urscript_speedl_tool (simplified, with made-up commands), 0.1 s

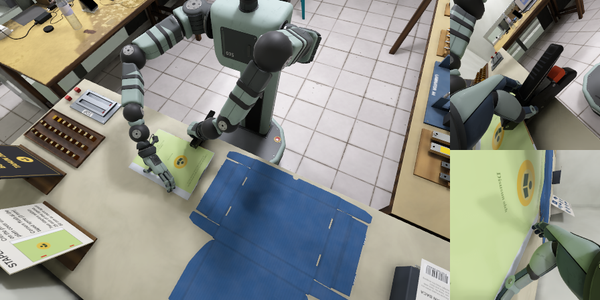R -312 806 313, -28 82 -50, 85 -2 -52, 81, tips 14 -32 88, 19 110 89, 3 110 91, -11 111 88. L -146 761 490, 4 99 12, 83 3 -55, 19, tips 13 -23 104, 18 -55 105, 4 -54 105, -10 -54 102. Base. Camera 1606, -6 87 48, 100 6 0

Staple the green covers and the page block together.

right: speedl(in_tool([-0.097, 0.008, 0.071, 0.00, 0.00, 0.00]), a=5)
right: rq_move(0)
right: set_thumb([0.000, 0.000, 0.000])
right: set_index([0.000, 0.000, 0.000])
right: set_middle([0.000, 0.000, 0.000])
right: set_ring([0.000, 0.000, 0.000])
left: speedl(in_tool([-0.120, 0.008, -0.016, 0.01, 0.00, -0.03]), a=5)
left: rq_move(242)
left: set_thumb([0.000, 0.000, 0.000])
left: set_index([0.000, 0.000, 0.000])
left: set_middle([0.000, 0.000, 0.000])
left: set_ring([0.000, 0.000, 0.000])
set_base([0.000, 0.000, 0.00])
